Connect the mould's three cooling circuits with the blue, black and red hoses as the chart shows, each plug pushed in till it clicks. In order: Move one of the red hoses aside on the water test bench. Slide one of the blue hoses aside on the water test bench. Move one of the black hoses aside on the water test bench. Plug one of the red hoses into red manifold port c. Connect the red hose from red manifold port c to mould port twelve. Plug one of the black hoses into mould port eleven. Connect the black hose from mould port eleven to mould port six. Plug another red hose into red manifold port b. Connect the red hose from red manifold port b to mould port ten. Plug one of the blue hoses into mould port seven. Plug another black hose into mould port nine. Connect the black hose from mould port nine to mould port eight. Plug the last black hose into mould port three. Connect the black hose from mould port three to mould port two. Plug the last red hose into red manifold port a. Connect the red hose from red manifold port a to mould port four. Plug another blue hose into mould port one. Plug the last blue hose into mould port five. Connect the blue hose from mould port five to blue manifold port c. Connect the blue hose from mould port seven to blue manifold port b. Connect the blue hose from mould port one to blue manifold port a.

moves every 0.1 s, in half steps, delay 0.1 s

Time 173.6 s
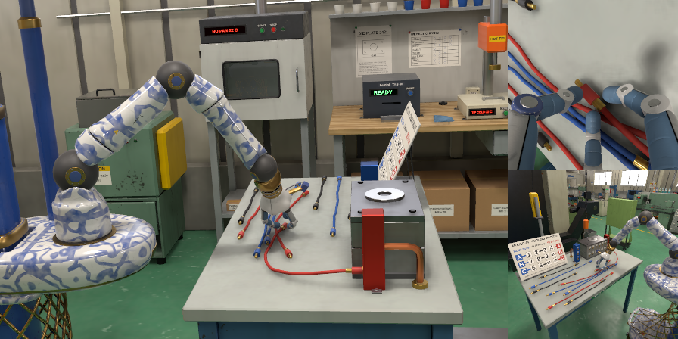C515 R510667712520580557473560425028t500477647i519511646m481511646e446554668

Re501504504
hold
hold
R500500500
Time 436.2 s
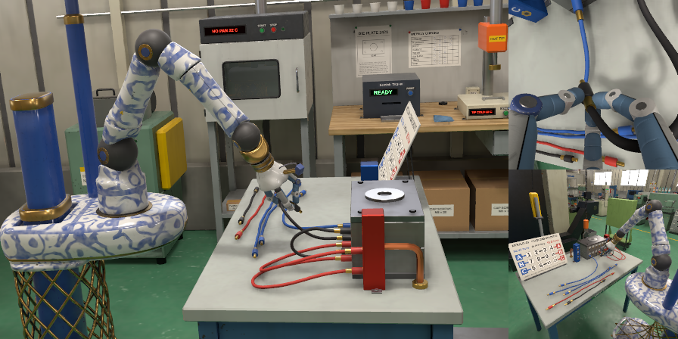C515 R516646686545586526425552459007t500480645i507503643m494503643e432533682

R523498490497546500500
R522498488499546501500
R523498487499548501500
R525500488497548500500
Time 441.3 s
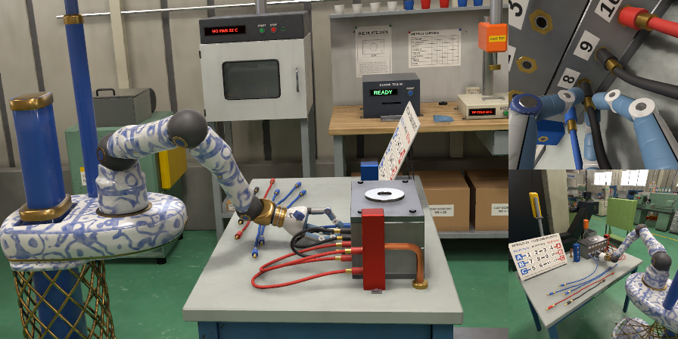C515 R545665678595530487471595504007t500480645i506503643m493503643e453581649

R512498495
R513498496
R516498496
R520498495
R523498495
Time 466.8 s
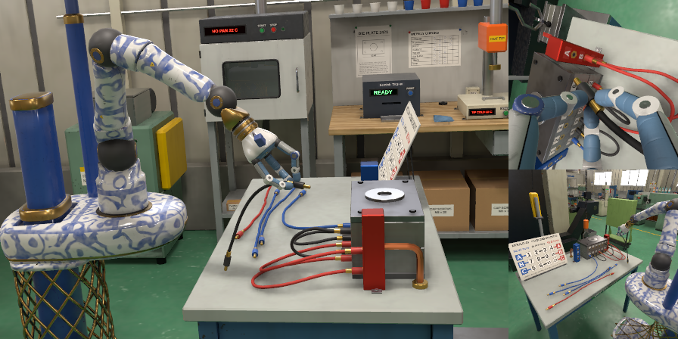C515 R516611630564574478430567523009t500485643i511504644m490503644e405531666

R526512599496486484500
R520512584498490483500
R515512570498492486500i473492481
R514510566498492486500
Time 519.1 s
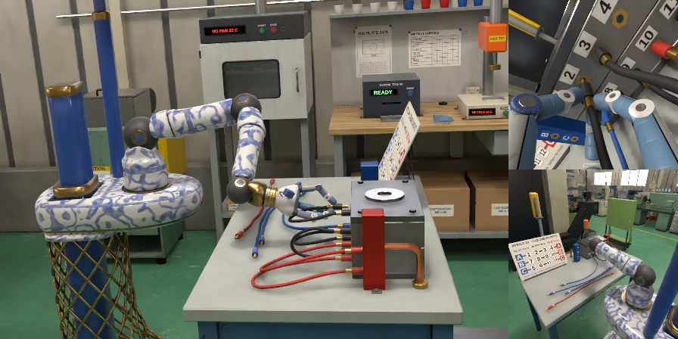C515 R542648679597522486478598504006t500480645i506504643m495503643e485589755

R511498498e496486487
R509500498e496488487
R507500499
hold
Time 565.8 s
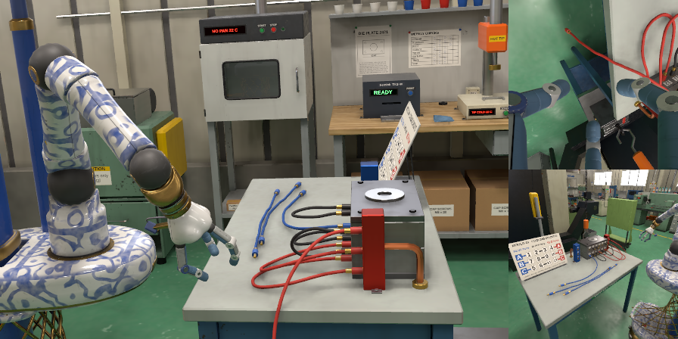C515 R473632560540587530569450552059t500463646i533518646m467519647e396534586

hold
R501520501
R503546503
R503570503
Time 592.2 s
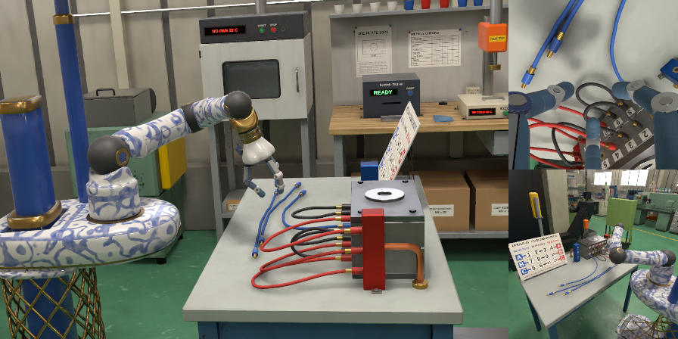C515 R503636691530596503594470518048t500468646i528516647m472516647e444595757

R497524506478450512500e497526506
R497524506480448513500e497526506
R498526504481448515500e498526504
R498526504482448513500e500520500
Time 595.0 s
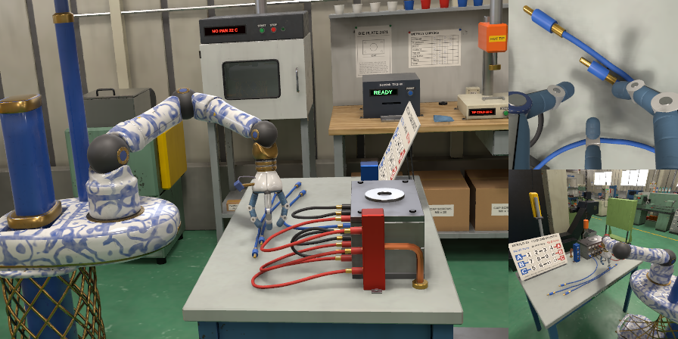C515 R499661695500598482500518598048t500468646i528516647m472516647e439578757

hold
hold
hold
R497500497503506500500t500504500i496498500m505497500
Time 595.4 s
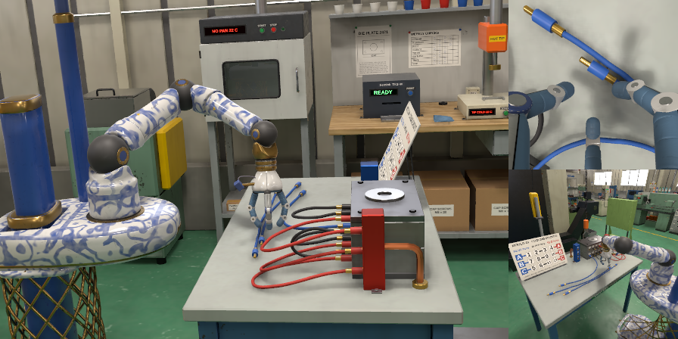C515 R499661695500598482500518598048t500468646i528516647m472516647e439576756

R494502497504512499500
R492504494506518497500t500504500i496498500m505497500
R489504494509524498500t500504500i496497500m505497500
R489504494509528498500t500504500i496497500
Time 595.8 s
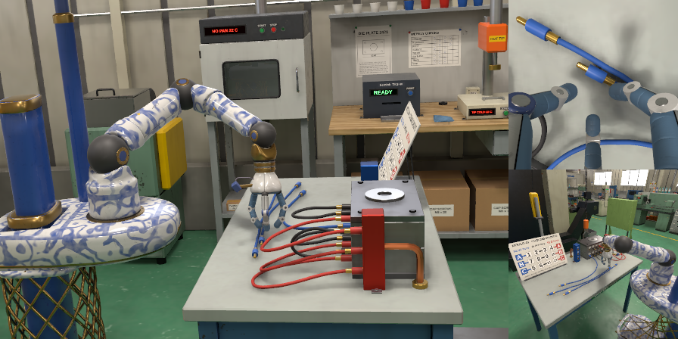C515 R497662694499599487514513598038t500472646i524514647m477513647e440575754

R488504492509530498500t500504500i496498500e512500492
R486504491511530498500t500503499i496498498m505498498e512500492
R488506492511530498500t500501500i499500500m501500500e512496489
R488506492509530498500t500502500i497498499m503498499
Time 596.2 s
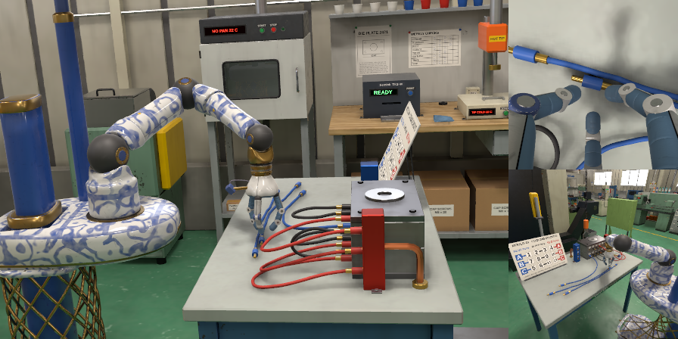C515 R495663692499600494536506593029t500477646i519511646m482511646e443574752

R488506492509528498500t500504499i494496498m506496498
R492516494507520499500t500500501i500500501m499501500
R495526494504514499500i502501501
R497526497t500498501
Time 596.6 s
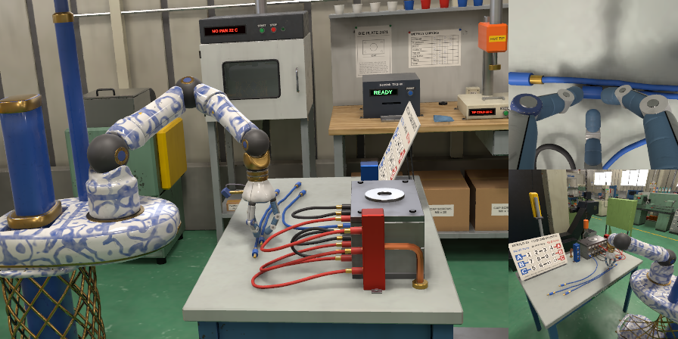C515 R493667691500600499551501586026t500477647i518510646m483510646e445574750

R500520500t500502500i500500501m500500501
R511510500t500504499i496498499m504497499e509514498
R521502499t500502500i498499500m501499500e512514495
R527500500t500504499i496498499m502498499e512512495
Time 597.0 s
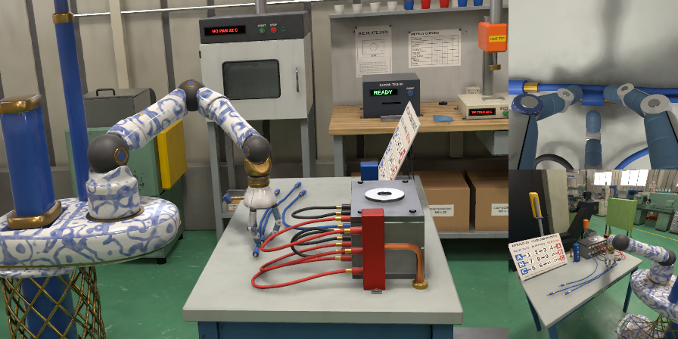C515 R495669691499600500552501586025t500478647i518510646m483510646e447576750

R528502498t500507498i493496497m506497498
R523510498
R516516499t500503499i497498499m503499499
R508516500
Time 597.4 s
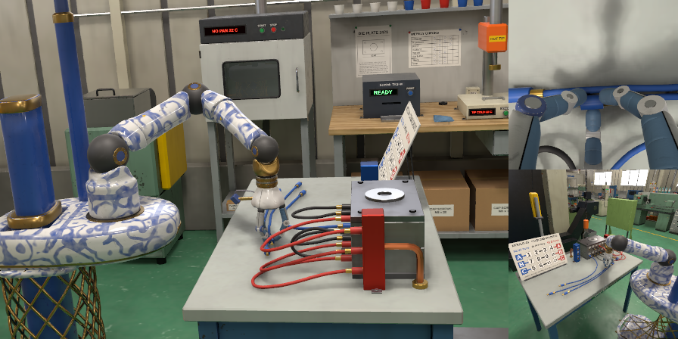C515 R499670691499600499552501586017t500483645i515508645m486508645e449578748

Rt500502500i496499499m503498499
Rt500503499i495498498
R504514502m504498499
hold
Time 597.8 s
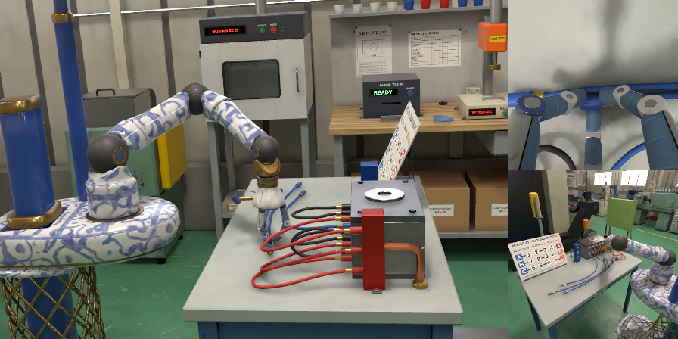C515 R499670691499600499552501586017t500483645i515507645m487508645e449578748

R508514500501498499500
R514514498501492499500t500503500
R520514495501490499500
R520514495501490499500
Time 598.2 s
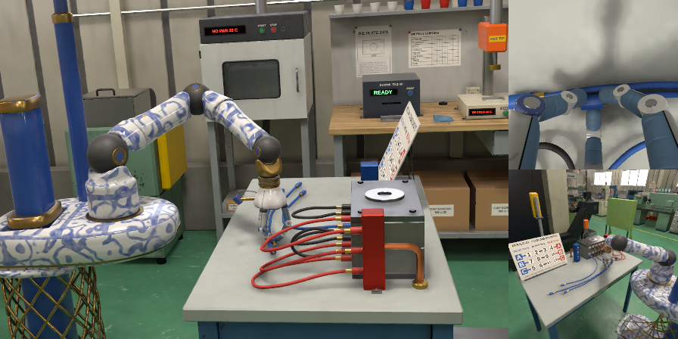C515 R501670690499600500548501588017t500484645i516507645m487508645e451578747

R514514498
hold
R506514500
hold
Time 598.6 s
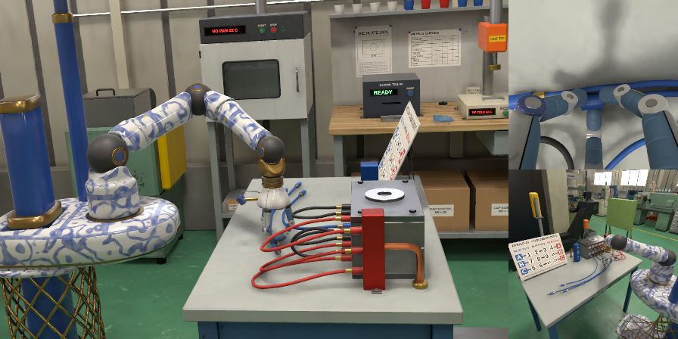C515 R503670690499600500546501589017t500484645i516507645m487508645e452579746

hold
hold
R503502500500500500500
hold
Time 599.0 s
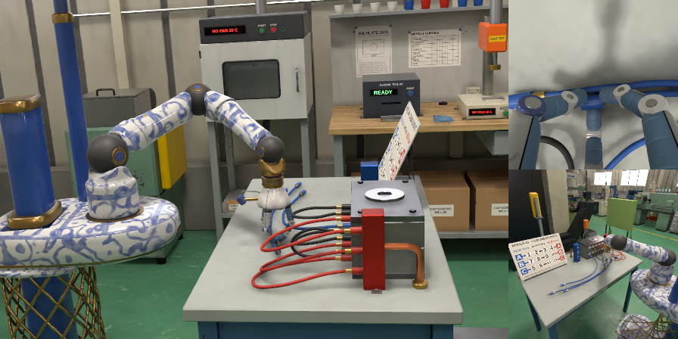C515 R503670690499600500546501589016t500484645i515507645m487508645e451578746

hold
hold
R500500500i494498498m504497498
hold
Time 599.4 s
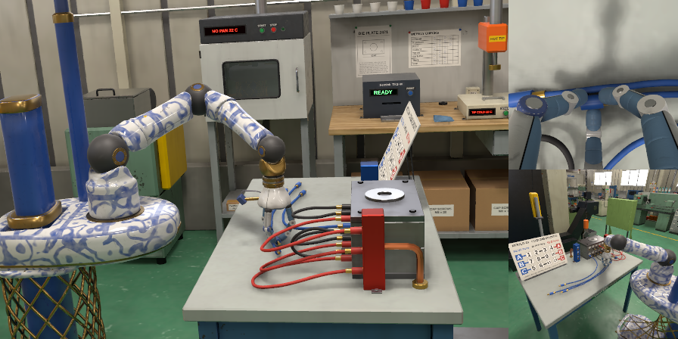C515 R503670690499600500546501589016t500484645i515507645m486508645e451578746

Rt500503499
hold
hold
Rt500501499i497500499m503499498
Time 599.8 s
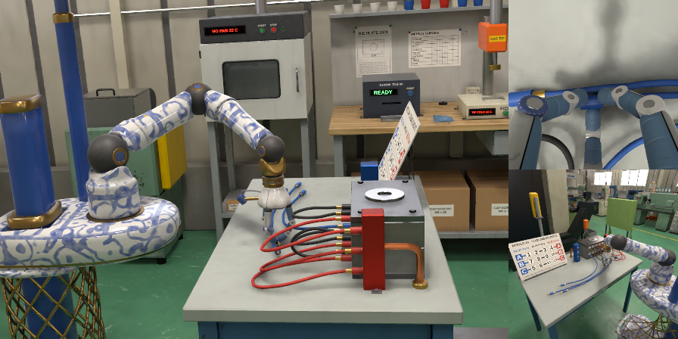C515 R503670690499600500546501589015t500485645i514506645m486508645e451578746

Rt500495501i502503501m497502500
Rt500489501i509507501m491505501
Rt500487502i511508502m489506502
Rt500488501i510506501m491506501
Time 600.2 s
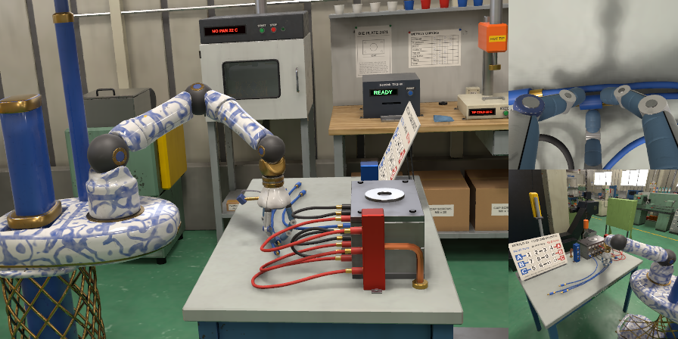C515 R503670690499600500546501589030t500477646i520511646m480511646e451578746

Rt500490502
Rt500491501i505503501
Ri504503501m499500500
Rt500494501i504503501
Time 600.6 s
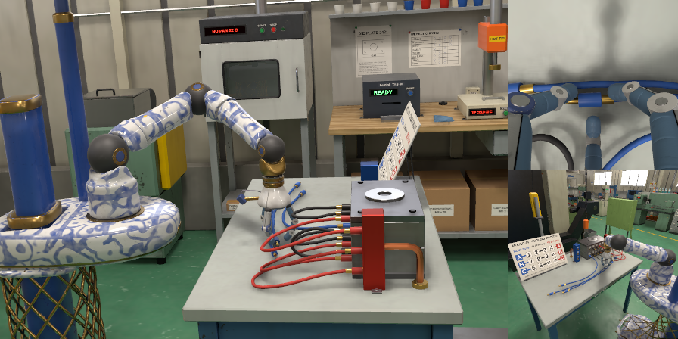C515 R503670690499600500546501589042t500470646i524514646m475515646e451578746

Rt500497501i501501501m501499500
R500494500t500496501i502502501
R500480500500498500500t500497501m499501500
R503472503499490499500t500499500i502502500m498502500
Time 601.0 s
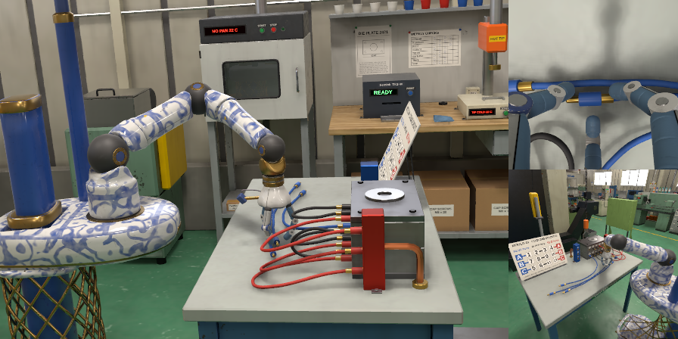C515 R503668690499600500545501589045t500467647i526515647m475514646e451577746

R505476506494480500500t500501500i502501500m497502500
R508484509490472501500e487504515
R511490512489466502500
R509494513489464502500
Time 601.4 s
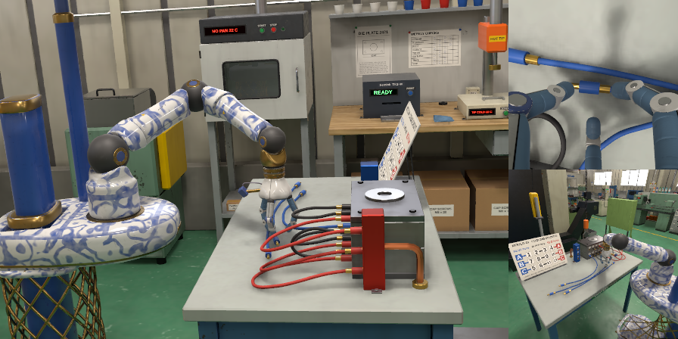C515 R505664692499600493527507596047t500468647i527516647m473516646e448576749

R509496513489464502500
R509496510489468502500
R508496509491472502500e488506514
R507496507493478501500e490506512
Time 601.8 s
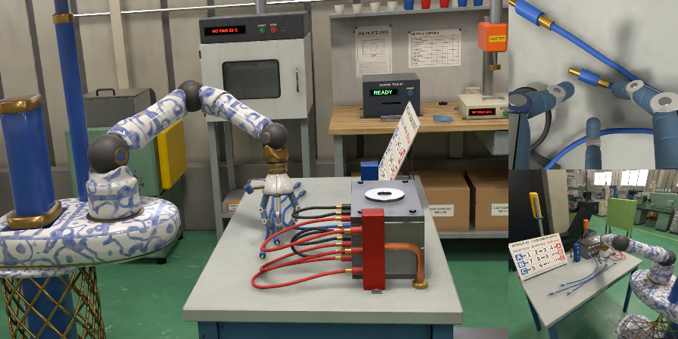C515 R507663694500599486502514599048t500468647i527516647m472516646e445577751

R503498506494484500500e493506510
R503498503497492500500
R501500501
R500500500
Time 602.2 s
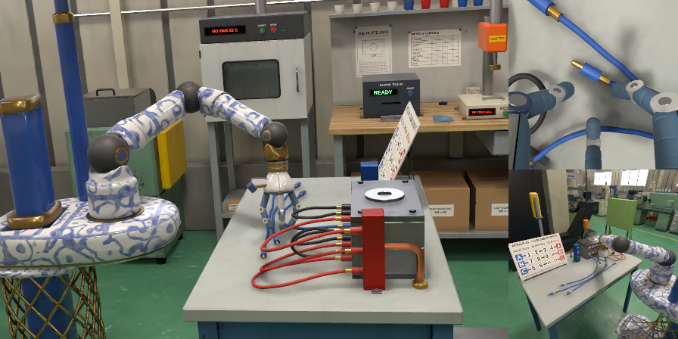C515 R508663695501599483495517598048t500468647i527516647m472516646e444577753

hold
hold
R499500499494498500500
R497502500487496501500
R497504500480496499500
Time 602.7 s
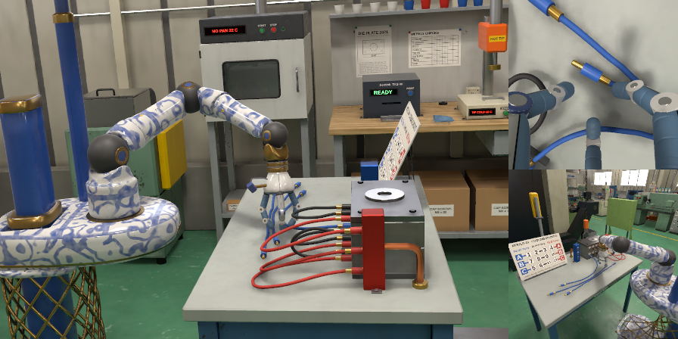C515 R507663695502598480494520598048t500468647i527516647m472516646e443579754

R497504500478496496500
R497504500476494498500
R497506500475494499500
R497512500477496499500e476546527
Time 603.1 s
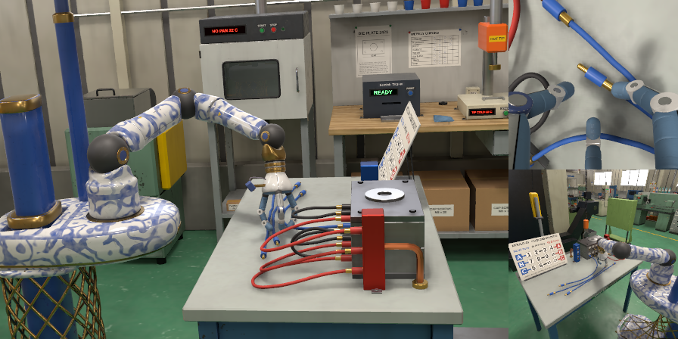C515 R507664694504593464491536593048t500468647i527516647m472516646e437586761

R497516500483496499500e479540522
R499518499e491528511
R499516499497500500500e500516503
R500510500
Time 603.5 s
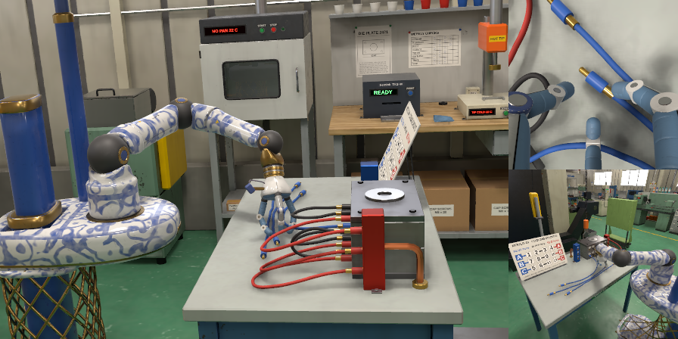C515 R506667694505589455489545588048t500468647i527516647m472516646e435592763

hold
R500500500
hold
hold
R500504500
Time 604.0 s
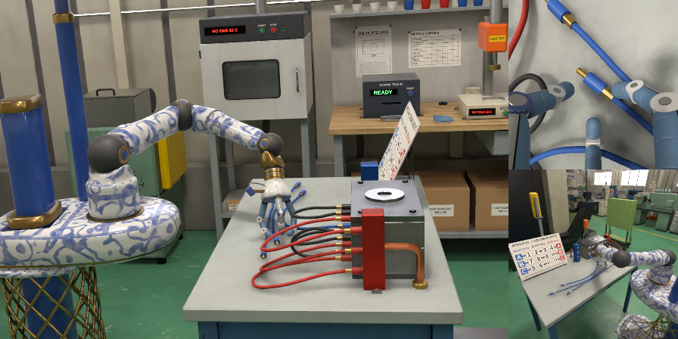C515 R506668694505589455489546588048t500468647i527516647m472516646e435593763

R500508500
R500506500
R500504500
R499504499
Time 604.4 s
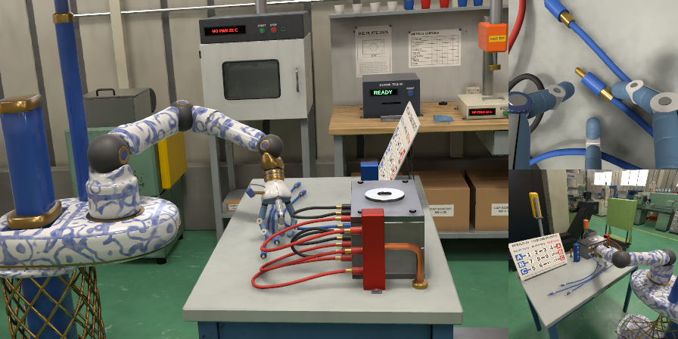C515 R506669694505589455489546588048t500468647i527516647m472516646e435593763

hold
R500502500
R500504500t500498500i502501500m498501500
R496504498i503502500
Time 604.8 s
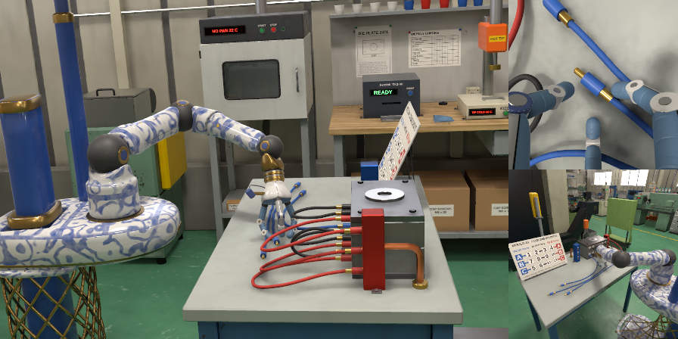C515 R506670694505589455489545588047t500468647i527515647m473515646e435593763

R490504498m497502501
R487502498i504503500
R489502497m499503501
R489504497i504503501m500504501
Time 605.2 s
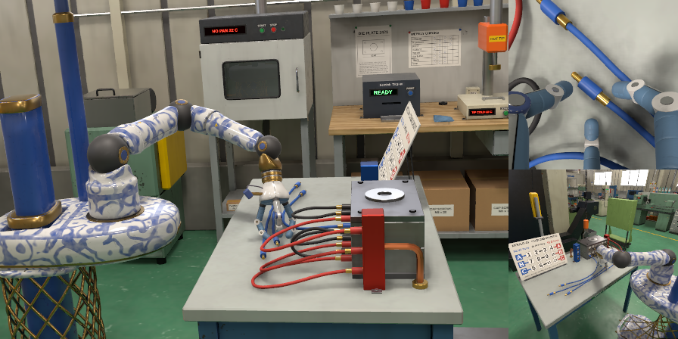C515 R504670694505589455489545588051t500466647i529516646m469515646e434592764

R487504495
hold
R496504498m501505501
Rm502505500
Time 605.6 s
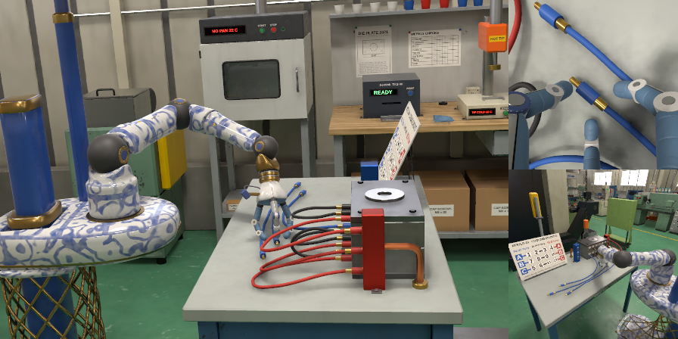C515 R503670693506589455489545589052t500466647i529517646m469515647e433592764

hold
hold
R497504497507500502500t500502500i500501501m503502501
R499504496515500502500t500504499i497499500m504499500
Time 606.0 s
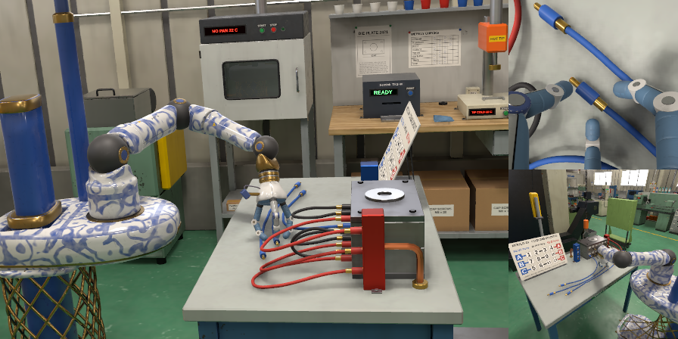C515 R503670693505590457489544589051t500466647i529516646m471516646e434590764

R500504494522502504500t500507498i493496498m508496498
R500502494525502504500t500509497i489494496m511494496e537464466
R502500493527502503500t500498501i501501501m499502501
R500498494524502502500m495503502
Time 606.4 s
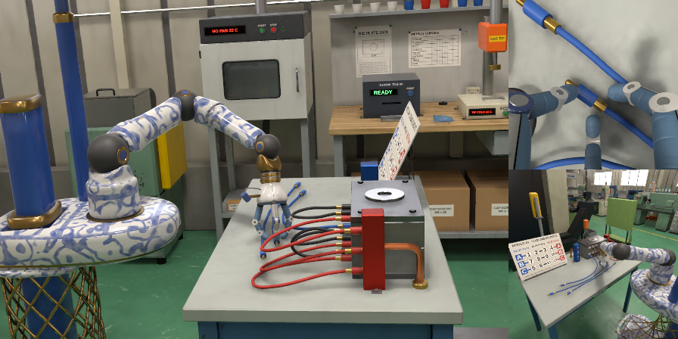C515 R503670693503596474490527596034t500473645i522512644m479512644e441582757

R500500497518502502500t500493503
R501500499511502500500t500496501
Rt500498500
hold
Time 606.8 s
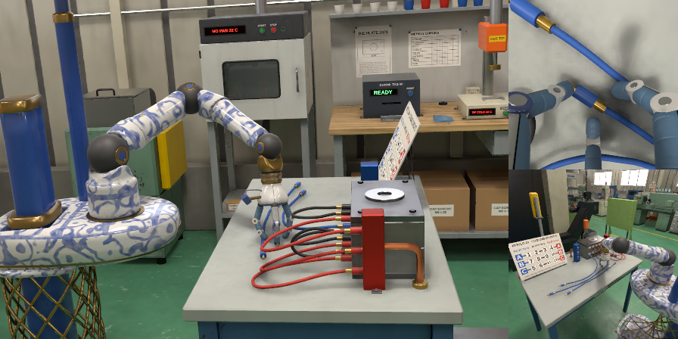C515 R503670693502598482491518598048t500467647i528516647m473516647e444578753

hold
Rt500501500
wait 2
R501506501t500501500
R501510504
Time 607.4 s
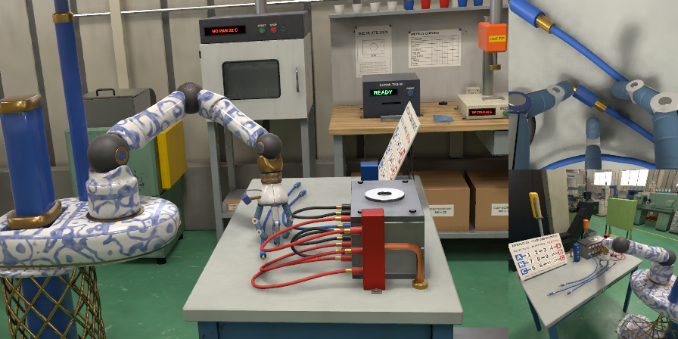C515 R503670693502598482491518598048t500467647i528516647m472516647e444578753

R500510503t500502500
hold
hold
R500506500t500502500i500503501
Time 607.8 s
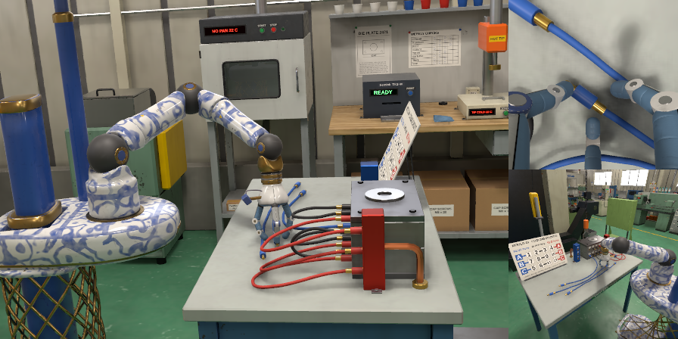C515 R503670693501598482491518598048t500467647i528514646m472516646e444578753

hold
Rt500502500i500504501
Rm500501500
R501508501t500502499i500504501
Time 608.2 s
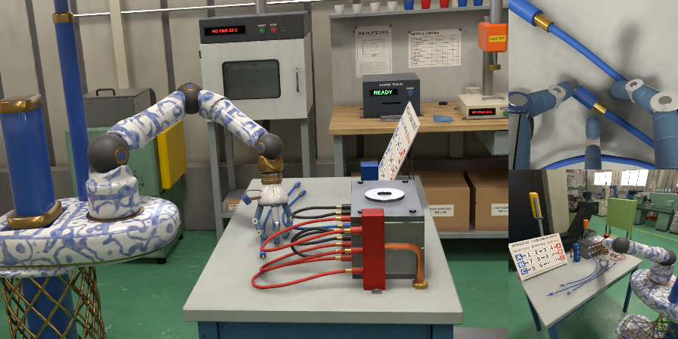C515 R503670693501598482491518598047t500468647i528514646m472516647e444578753

Ri500504501
Ri500505501
hold
hold
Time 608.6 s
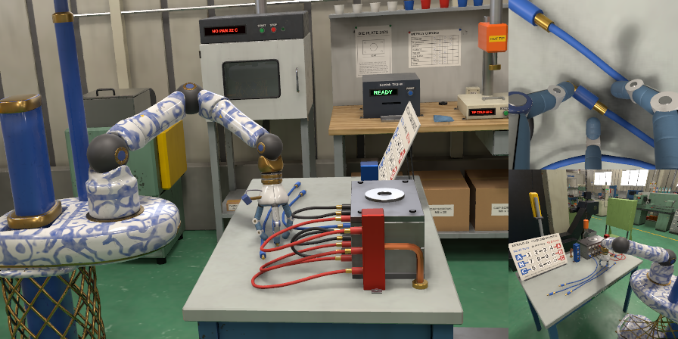C515 R503670693501598482491518598047t500468646i528515646m472516646e444578753

R501506501499500499500t500506500i495500500m504498500
R500506503496500498500t500511500i490496500m509495500
R500506503493500498500t500511500m510494500
Rt500498500i490494500m510494500
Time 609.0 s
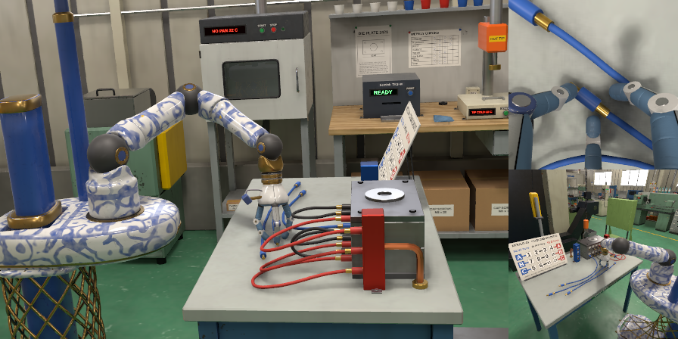C515 R503671693502598479491521597033t500475647i521512647m479512646e443579754

R500504500496500498500t500495500i490494500m510494500
R500504500493500498500t500500499i495497500m505497500
R499504501493500498500t500508498i498499498m502499498
R500504500494500500500t500512497i496498496m505498496
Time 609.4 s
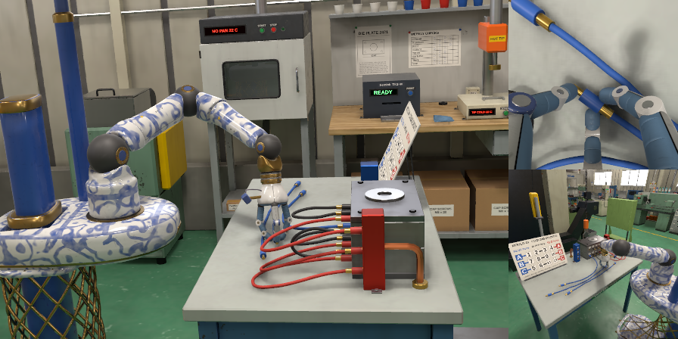C515 R503671693503597475491525596024t500473646i515508646m485507647e441581756

R500502500494500500500
R501502501492500500500
R500502503489500500500i495497497m505498497
R500500503485500498500t500507498i493496497m506497497
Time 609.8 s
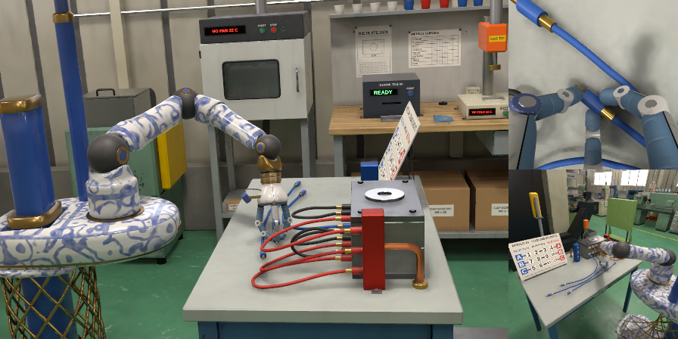C515 R503671694503595469491531595020t500478645i515508645m486508645e439584759

R500498503479500498500m507496497e472542529
R500498506473500497500i492497497m507496497
R500498506468500497500t500503499m508497496
R500498506465500497500
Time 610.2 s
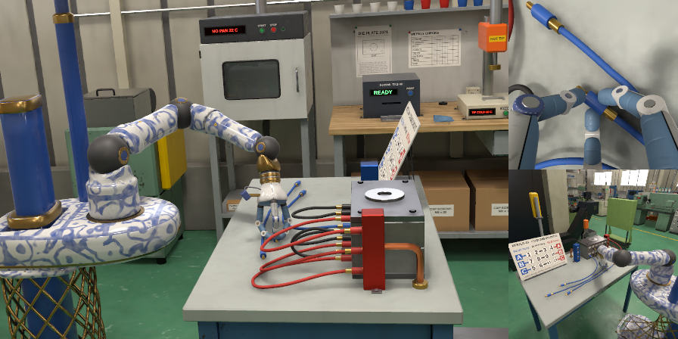C515 R503671694505587451492549587016t500483644i514507645m486506645e432594765

R500498506465500497500i492499496m509498496
R501500507465500497500t500502499i494498497m506498497e461580520
R500500506465500497500
R500502506465500497500
